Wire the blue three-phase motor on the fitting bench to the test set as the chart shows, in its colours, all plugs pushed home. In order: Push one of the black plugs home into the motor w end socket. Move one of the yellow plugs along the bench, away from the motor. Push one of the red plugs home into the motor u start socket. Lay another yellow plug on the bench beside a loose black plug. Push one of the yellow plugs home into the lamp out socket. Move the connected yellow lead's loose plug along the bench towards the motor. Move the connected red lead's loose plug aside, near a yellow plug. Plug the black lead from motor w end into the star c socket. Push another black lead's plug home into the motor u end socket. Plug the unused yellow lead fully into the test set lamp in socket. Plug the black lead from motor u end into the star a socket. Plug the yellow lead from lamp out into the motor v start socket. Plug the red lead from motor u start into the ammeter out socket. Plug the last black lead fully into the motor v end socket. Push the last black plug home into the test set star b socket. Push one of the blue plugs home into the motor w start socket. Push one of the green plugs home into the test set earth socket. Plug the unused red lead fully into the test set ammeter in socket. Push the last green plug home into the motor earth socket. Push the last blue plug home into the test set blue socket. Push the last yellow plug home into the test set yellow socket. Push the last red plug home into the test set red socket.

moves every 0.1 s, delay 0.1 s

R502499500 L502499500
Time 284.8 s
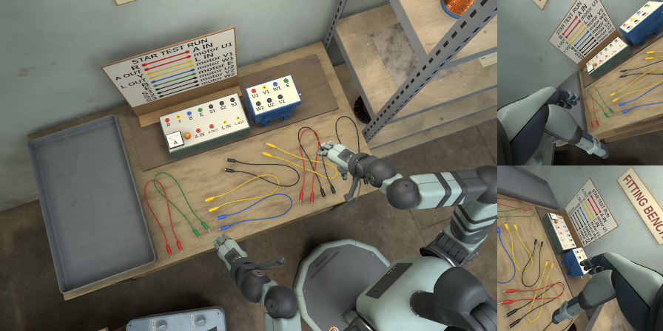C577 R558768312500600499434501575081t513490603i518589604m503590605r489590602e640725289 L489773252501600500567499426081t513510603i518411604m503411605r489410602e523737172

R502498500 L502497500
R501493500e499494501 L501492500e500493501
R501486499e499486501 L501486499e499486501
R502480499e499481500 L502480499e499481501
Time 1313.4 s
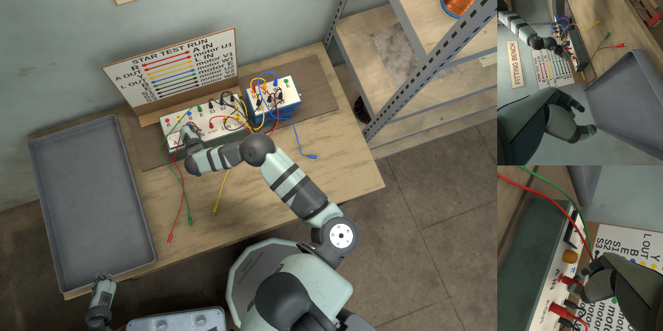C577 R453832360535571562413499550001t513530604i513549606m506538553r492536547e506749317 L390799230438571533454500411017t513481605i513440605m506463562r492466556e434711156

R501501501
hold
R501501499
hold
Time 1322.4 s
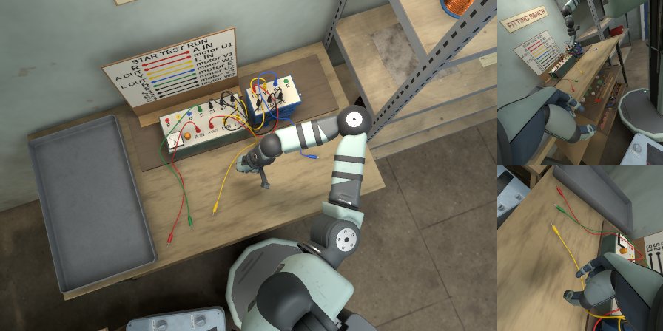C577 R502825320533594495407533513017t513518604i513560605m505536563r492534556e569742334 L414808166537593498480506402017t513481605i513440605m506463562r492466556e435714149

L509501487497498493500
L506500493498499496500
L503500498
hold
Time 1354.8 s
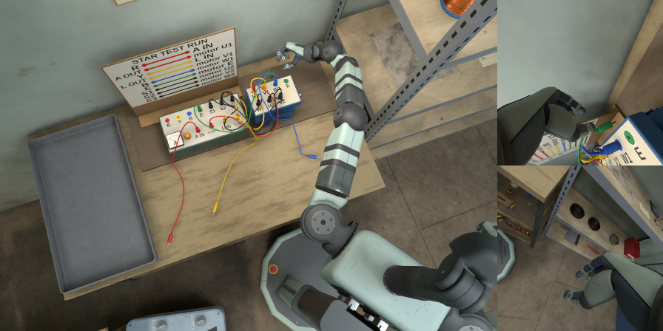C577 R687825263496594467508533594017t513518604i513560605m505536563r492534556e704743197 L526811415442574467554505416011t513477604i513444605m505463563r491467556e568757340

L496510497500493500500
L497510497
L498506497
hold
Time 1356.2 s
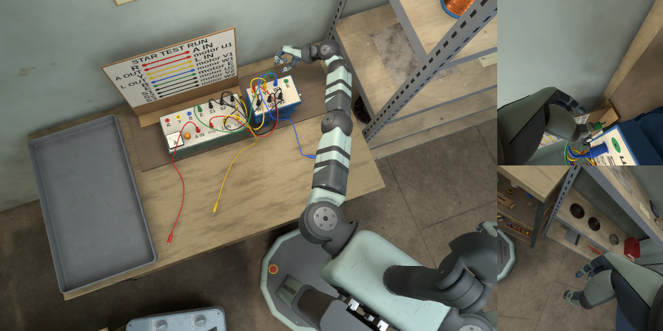C577 R687825263496594467508533594017t513518604i513560605m505536563r492534556e704743197 L525817414446575462563505422011t513477604i513444605m505463563r491467556e563769340

L496501495500501500500m501500500
L493503492t500494499i500505499m501500499r500500499e503499499
L492503490500501501500t500499500i499500500m501500500e503498500
L491503489t500497499i500503499e503495500
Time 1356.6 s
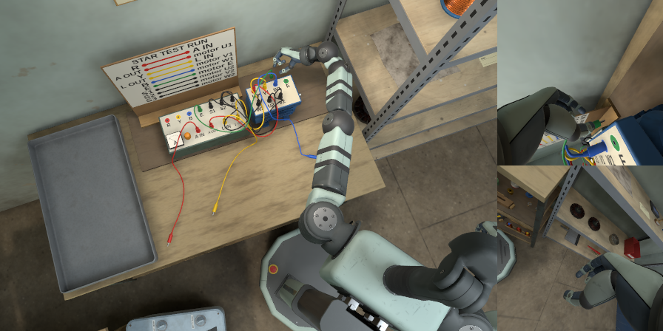C577 R686825263496594467508533594017t513518604i513560605m505536563r492534556e704743197 L524818413445574462562505422008t513475604i513446605m506463562r491467555e563769340

L491503489500501501500t500491498i501509498m500500498r500499498e502492501
L491502490500502501500t500499500i500501500m499500500r500500501e501489501
L492501491t501495499i501505499m499500499r500500499
L494500493500501501500t500506502i499494502m500500501r500500501
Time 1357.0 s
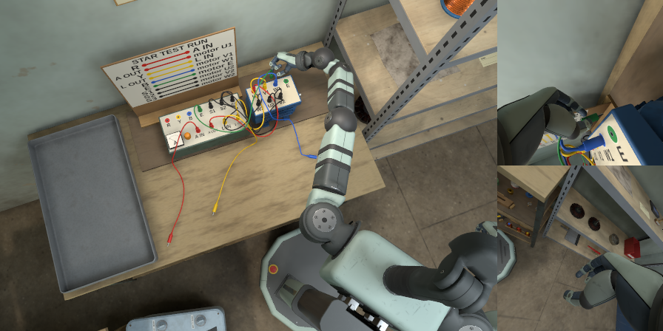C577 R687825263496594467508533594017t513518604i513560605m505536563r492534556e704743197 L520819409443574463560506420002t513471603i513450604m505463561r491466555e564764341

L496499495m500500501
Li499495501
L499499498
hold
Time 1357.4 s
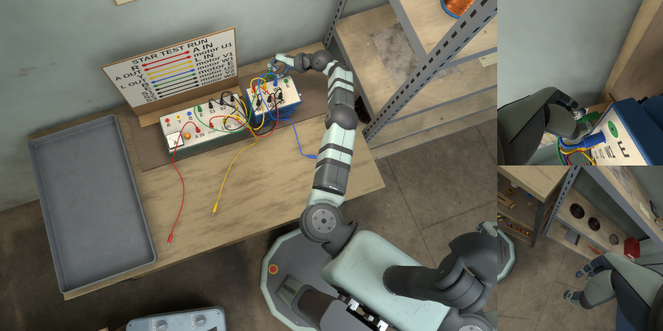C577 R686825263496594467508533594017t513518604i513560605m505536563r492534556e704743197 L519819408442573463559507420008t513475605i513446605m505463562r491466555e564761341

hold
hold
hold
hold
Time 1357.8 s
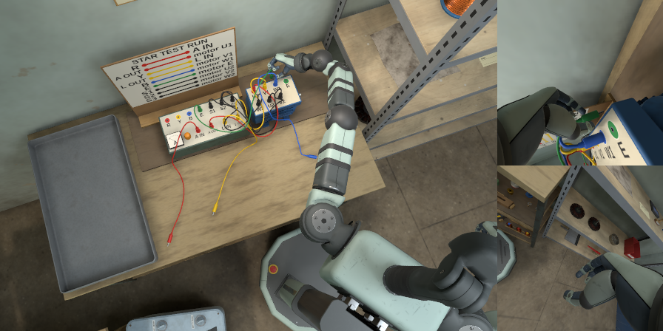C577 R686825263496594467508533594017t513518604i513560605m505536563r492534556e704743197 L519819408442573463559507420009t513476605i513445605m505463562r491466555e564761341

L499500498
L498501497t500497500i500501500
L498501497t500494500i501504500
Lt500494500
Lt500494500i501505500
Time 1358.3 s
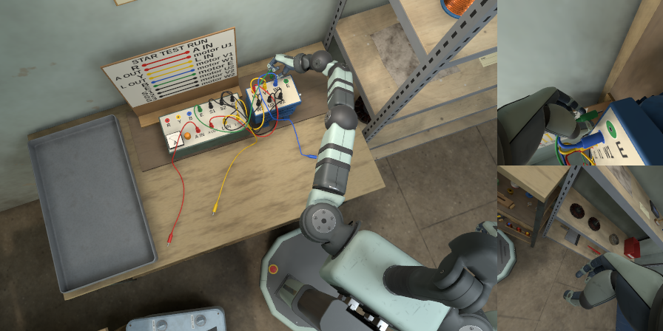C577 R687825263496594467508533594017t513518604i513560605m505536563r492534556e704743197 L519820408442573463559506420006t513473605i513446605m505463562r491466555e564761341

Lt500498500i500502500
Lt501491497i501509497m500500499
Lt501484494i502516494m500500497r500500497
Lt502478491i503521491
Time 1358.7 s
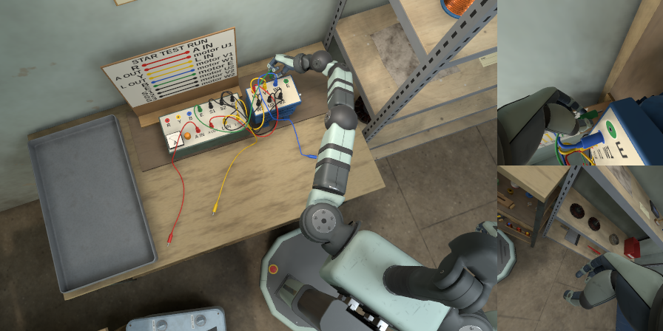C577 R687825263496594467508533594017t513518604i513560605m505536563r492534556e704743197 L519820408442573463559507420002t513470605i513449606m505463562r491466555e564761341

Lm500500497
Lm500500497r500500498
Lr500500498
Lm500500497r500500498
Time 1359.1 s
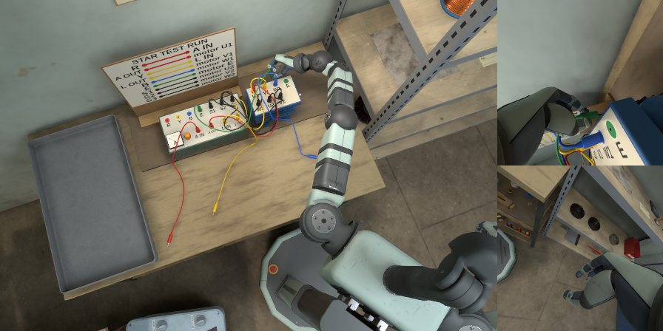C577 R686825263496594467508533594017t513518604i513560605m505536563r492534556e704743197 L519820408442573463559507420000t511469604i518451605m505463558r491466552e564761341

hold
Lm500500498r500499498
Lm500500498
hold
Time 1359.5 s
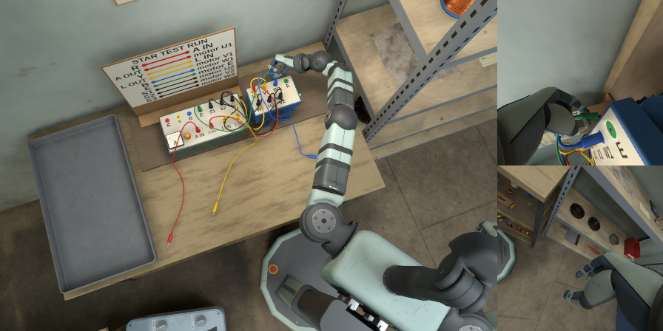C577 R686825263496594467508533594017t513518604i513560605m505536563r492534556e704743197 L519820408442573463559507420000t510469604i519452605m505463556r491466550e564761341

Lm500500498r500499498
Lt505484493i498516493m500500499r500500499
Lt504494497i496505497m500500504r500501503
Lt503505500i494496500m500499506r500501505
Lt503507500i495494500m500499506r500501505
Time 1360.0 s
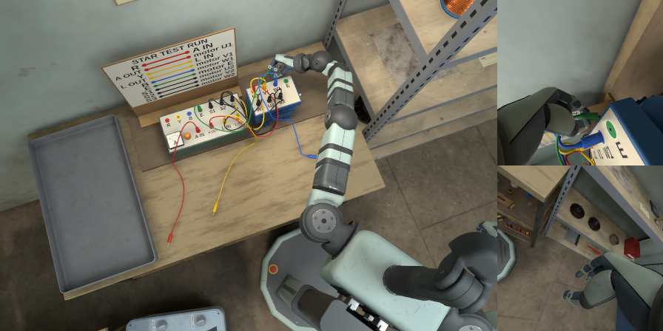C577 R686825263496594467508533594017t513518604i513560605m505536563r492534556e704743197 L519820408442573463559507420000t510469604i518452605m505463554r491465549e564761341

Lt502506500i497495500m500500505r500501505
hold
Lt500501500i499499500m500501502
hold
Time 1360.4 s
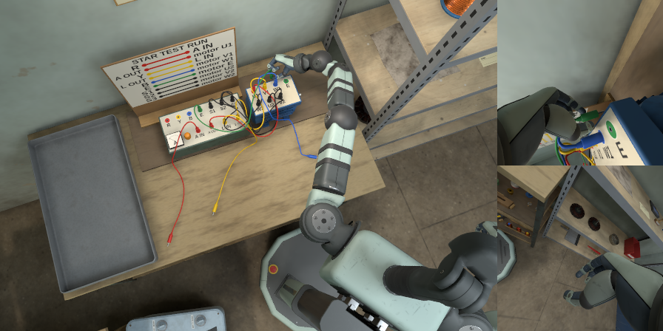C577 R686825263496594467508533594017t513518604i513560605m505536563r492534556e704743197 L519820408442573463559507420009t513476604i513445605m505463561r491466555e564761341

L500499499
hold
hold
L500499498
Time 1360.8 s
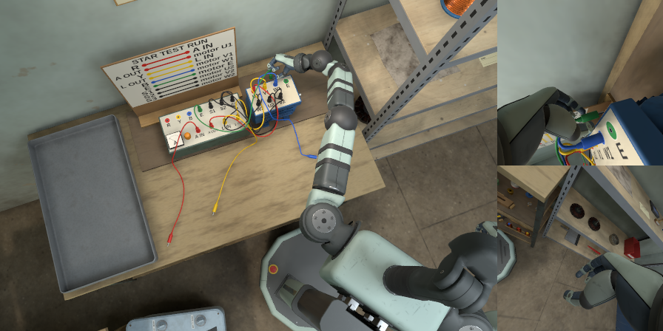C577 R686825263496594467508533594017t513518604i513560605m505536563r492534556e704743197 L519820408442573463559507420009t513476604i513445605m505463562r491466556e564761341

hold
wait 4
L498500499
L497501499t500499500i500501500
Lt500496500i501504500
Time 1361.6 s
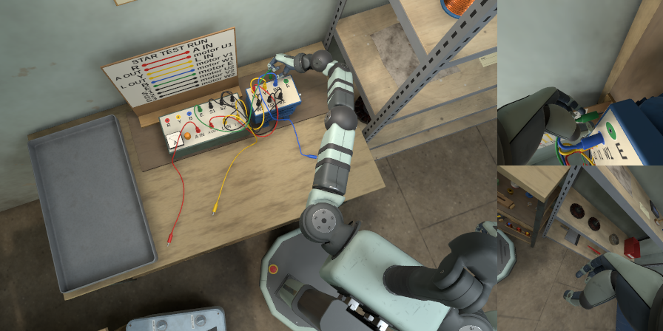C577 R687825263496594467508533594017t513518604i513560605m505536563r492534556e704743197 L519820408442573463559507420009t513476604i513445605m505463562r491466556e564762341

hold
Lt500496500i501504500
L499499498t500497500i500504500
Lt500497500i500504500
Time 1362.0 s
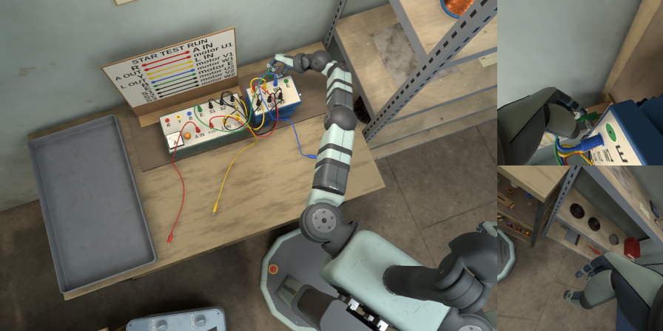C577 R686825263496594467508533594017t513518604i513560605m505536563r492534556e704743197 L518820409442573463559507420004t513473604i514449605m505464562r491466556e564762341

Lt500497499i500504499r500500499
Lt501490497i502510496m500500498r500500498
Lt502484494i503515493m500500497r500500497
Lt501483494
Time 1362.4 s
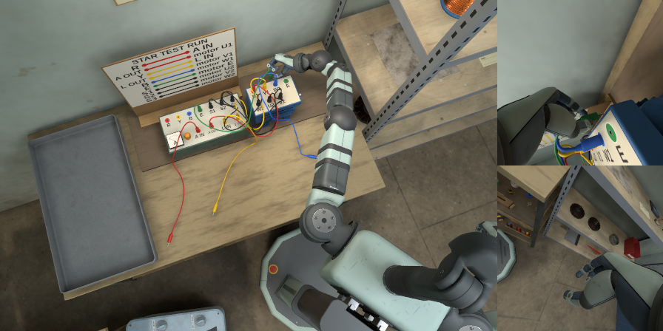C577 R686825263496594467508533594017t513518604i513560605m505536563r492534556e704743197 L518820409442573463559507420002t513472604i513451605m505463562r491466555e563762341

Lt501482493i502515494m500500497r500500498
L499499498t502482493m500500497r500500498
Li502516493r500500498
Li502517493m500500497r500500498
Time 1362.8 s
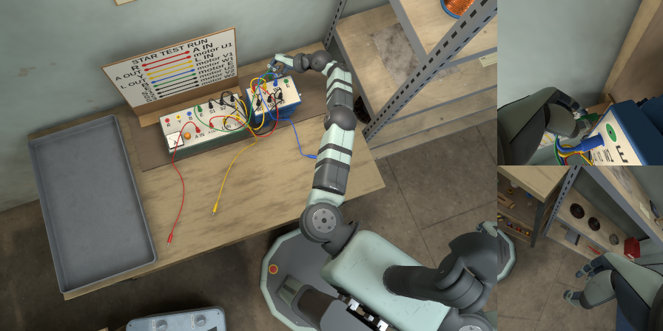C577 R687825263496594467508533594017t513518604i513560605m505536563r492534556e704743197 L518820409442573463559507420000t512470604i514452605m505463558r491466552e563762341

Lt503482493r500500498
Lt504482493i499517492m500500498r500499498
Lt505482493m500500498r500499498
hold
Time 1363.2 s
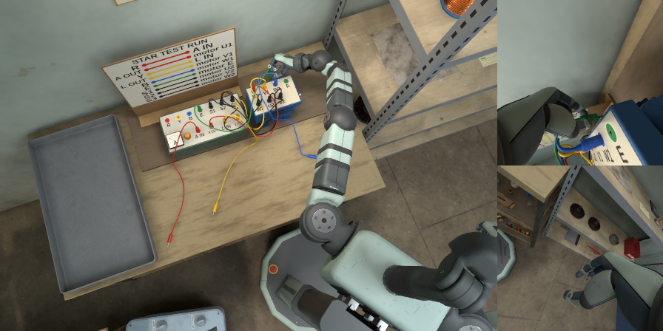C577 R686825263496594467508533594017t513518604i513560605m505536563r492534556e704743197 L518820409442573463559507420000t511470604i516452605m505463555r491466550e563762341

hold
Lt503490497i495511495
Lt501500500i499500500m500500501
Lt501501500i500499500
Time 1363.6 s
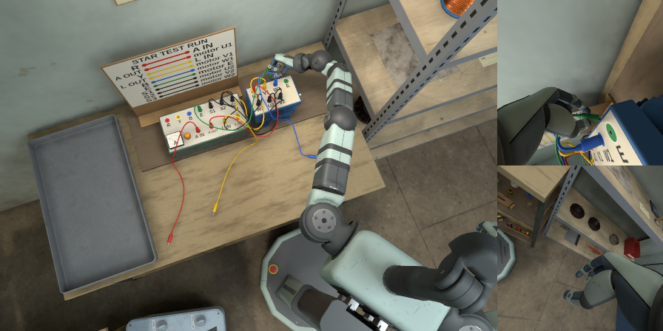C577 R687825263496594467508533594017t513518604i513560605m505536563r492534556e704743197 L518820409442573463559507420000t511469604i520453605m505463554r491465548e563762341

Lt501500500
Lt501500500i501500500
Lt500501500i500499500
Lt501503500i498496500m500500503r500501503
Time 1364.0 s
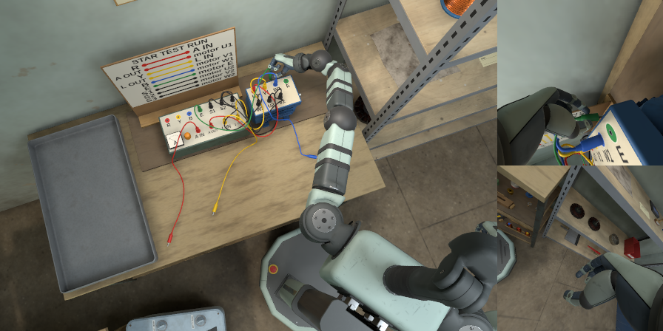C577 R686825263496594467508533594017t513518604i513560605m505536563r492534556e704743197 L518820409442573463559507420001t511471604i520451605m505463554r491465548e563763341

Lt501504500i496496500m500500504r500501504
Li495497500m500500505r500501505
Li495498500m500500504r500500504
Lm500500504
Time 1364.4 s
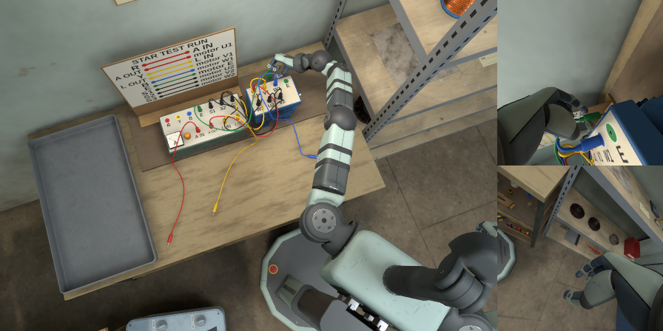C577 R686825263496594467508533594017t513518604i513560605m505536563r492534556e704743197 L518820409442573463559507420006t512474604i517447605m505463558r491467552e563762341

Li498499500
Lr500500501
Li499500500
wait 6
L496500498
L493500499
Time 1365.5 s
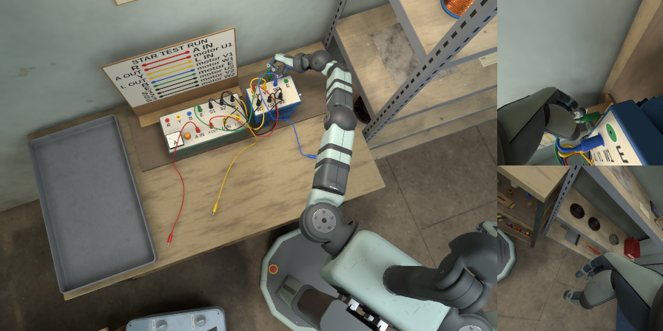C577 R686825263496594467508533594017t513518604i513560605m505536563r492534556e704743197 L518820409442573463559507420008t512475604i513446605m505464562r491466555e563762341

L493500502
L494500503
L496501502
L498502500
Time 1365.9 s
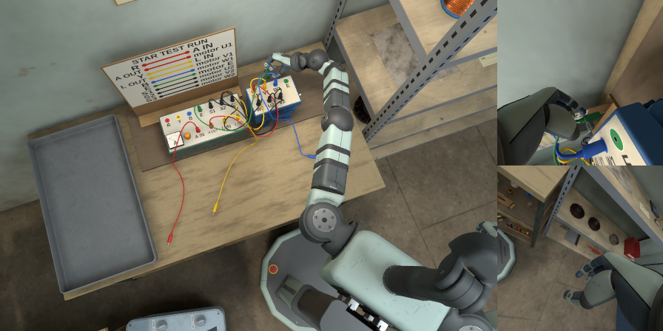C577 R686825263496594467508533594017t513518604i513560605m505536563r492534556e704743197 L516821410442573463559507420008t512475604i513446605m505464562r491466555e562765341

hold
hold
hold
hold
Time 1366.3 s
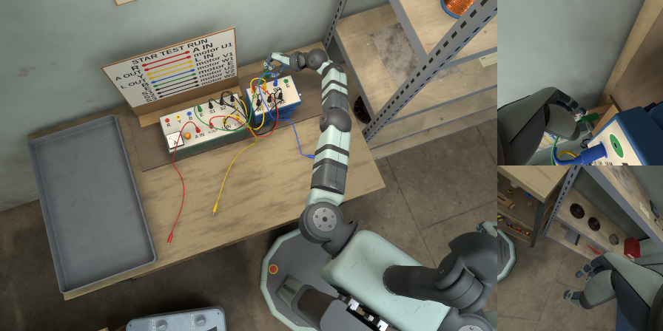C577 R686825263496594467508533594017t513518604i513560605m505536563r492534556e704743197 L516822411442573463559507420008t512475604i513446605m505464562r491466555e561767341

hold
L499500497
Li500501500
L499500497t500497500i500504500
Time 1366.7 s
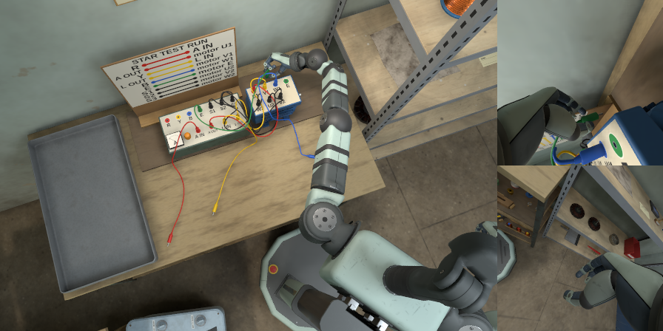C577 R686825263496594467508533594017t513518604i513560605m505536563r492534556e704743197 L516822410442573463559507420008t512475604i513446605m505464562r491466555e561767341

hold
Lt500497500i500505500
Lt500497500i501505500
Lt501500500i500501500
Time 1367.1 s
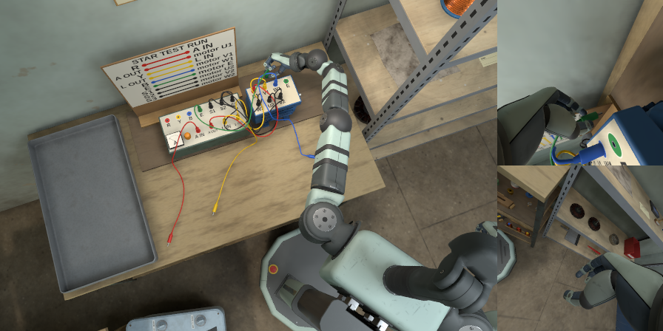C577 R686825263496594467508533594017t513518604i513560605m505536563r492534556e704743197 L516822410442573463559507420004t513473604i513450606m505463562r491466555e561767341

Lt501493498i501507497m500500499r500500499
Lt501487495i502513494m500500497r500500497
Lt501483494i503516493
Lm500500497
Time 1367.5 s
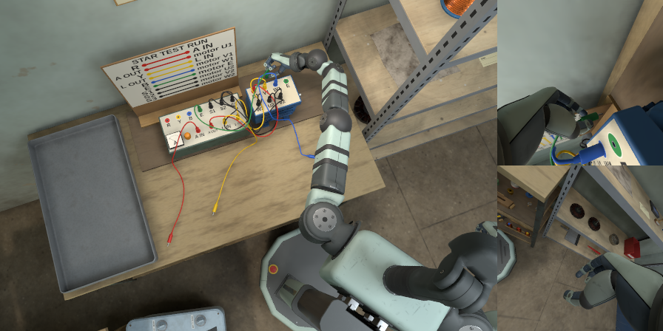C577 R686825263496594467508533594017t513518604i513560605m505536563r492534556e704743197 L516822410442573463559507420001t513472604i513452605m505463560r491466553e561767341

Lt502484494m500500497r500500498
Lt503483494i503516493r500500498
Lm500500497r500500498
Lr500500498
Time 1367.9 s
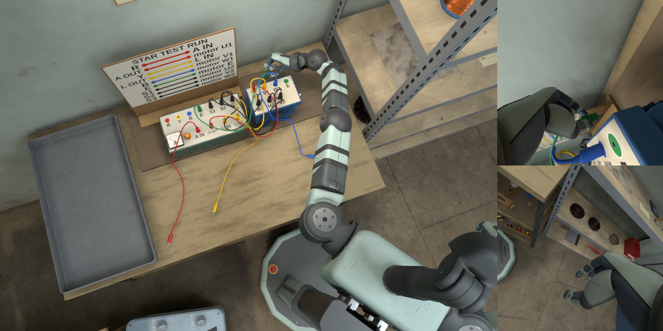C577 R686825263496594467508533594017t513518604i513560605m505536563r492534556e704743197 L516822410442573463559507420001t512471604i514453605m505463557r491466551e561767341

Lt503483493m500500498r500499498
Lt502487496i501513495
Lt501495499i500504499m500500501r500500501
Lt500501500i501500500
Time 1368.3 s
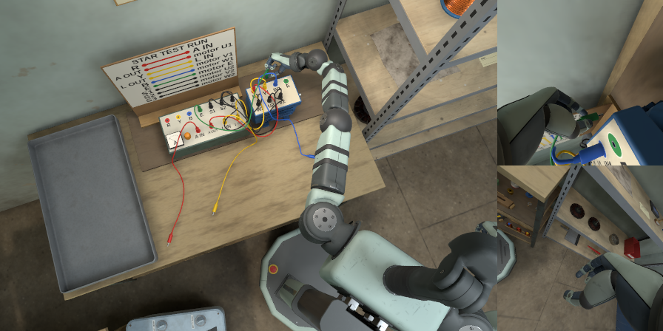C577 R686825263496594467508533594017t513518604i513560605m505536563r492534556e704743197 L516822410442573463559507420001t512471604i513452605m506463555r491466549e561767341

Li501500500
Lt500501500i500500499
Li500499500
Lt500501500i500498500
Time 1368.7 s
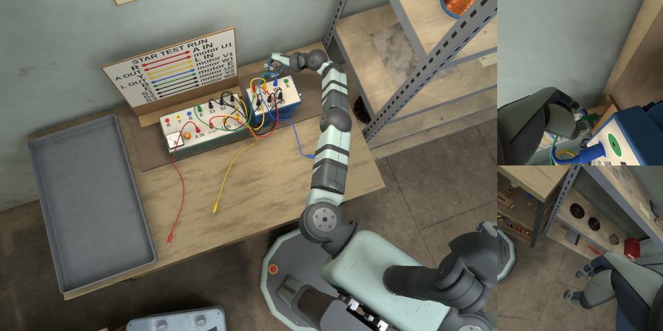C577 R686825263496594467508533594017t513518604i513560605m505536563r492534556e704743197 L516822410442573463559507420004t512473604i514451605m506463556r491466550e561767341

Li500498500
hold
Li499498500m500500502r500500502
Lt501501500m500499503r500500503
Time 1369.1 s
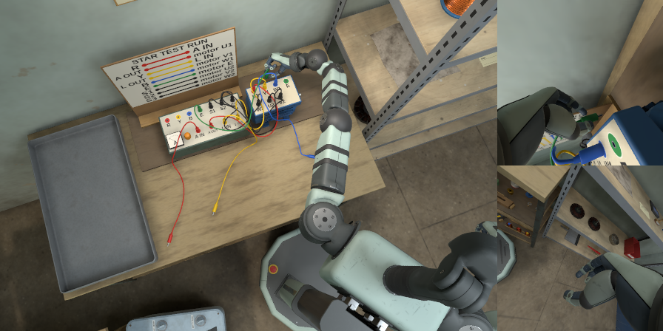C577 R686825263496594467508533594017t513518604i513560605m505536563r492534556e704743197 L516822410442573463559507420006t512474604i514449605m506463556r491466550e561767341

L498499497i499498500r500500504
L497499496m500500502
L497499496m500500502r500500502
L497500496
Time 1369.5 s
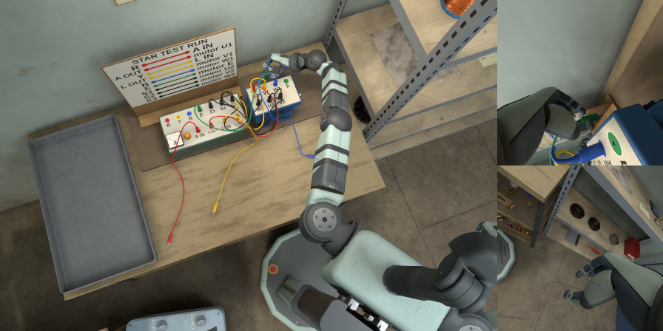C577 R686825263496594467508533594017t513518604i513560605m505536563r492534556e704743197 L515822410442573463559506420008t513475604i513447605m506463560r491466554e561766341

Lm500500502
hold
hold
Lm500501501
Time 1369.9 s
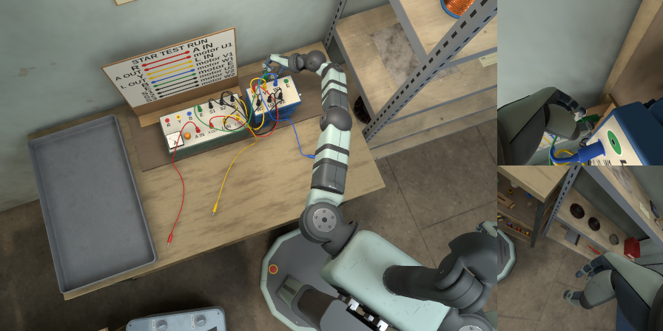C577 R686825263496594467508533594017t513518604i513560605m505536563r492534556e704743197 L514822409442573463559507420008t513475604i513446605m506463562r491466555e561765341

L499499498
hold
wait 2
L499499498500500501500t500501500i500498500
L499500498498500505500i500499500
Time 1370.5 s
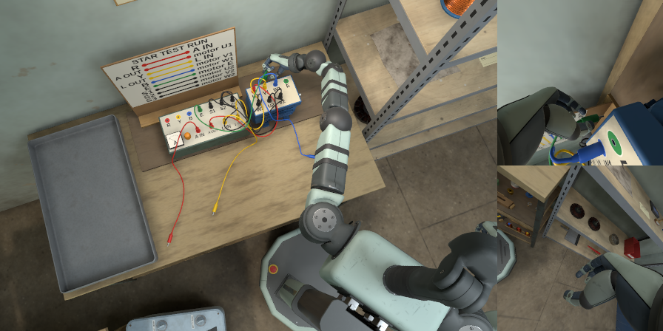C577 R686825263496594467508533594017t513518604i513560605m505536563r492534556e704743197 L514822410442573463559507420007t513475604i513446605m506464563r491466555e561765341

L500501499495500508500
L501502499493500510500
L501502498493500510500
L500501497496500506500
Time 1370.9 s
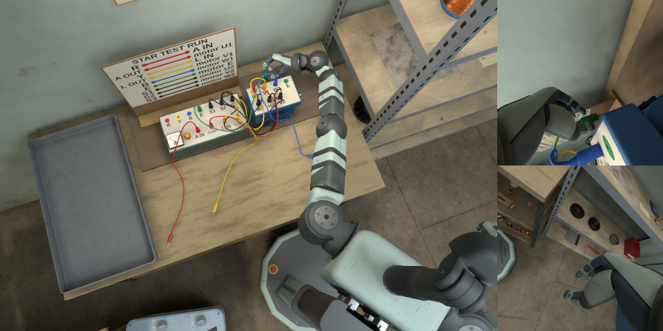C577 R687825263496594467508533594017t513518604i513560605m505536563r492534556e704743197 L514823410434562458559508419009t513476604i513445605m506464563r491466555e560776340

hold
hold
hold
hold
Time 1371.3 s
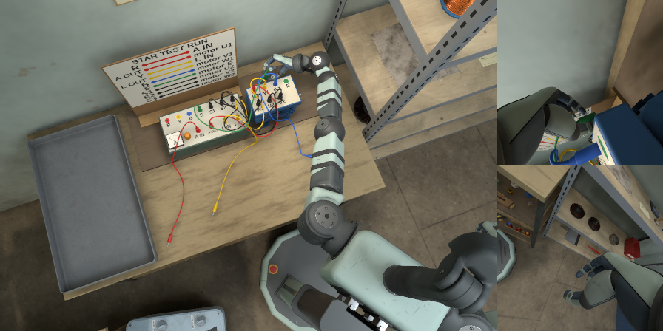C577 R686825263496594467508533594017t513518604i513560605m505536563r492534556e704743197 L515823410432559457558508419009t513476604i513445605m506464563r491466555e559779339

L499498497499500503500
L498497496497500505500
hold
hold
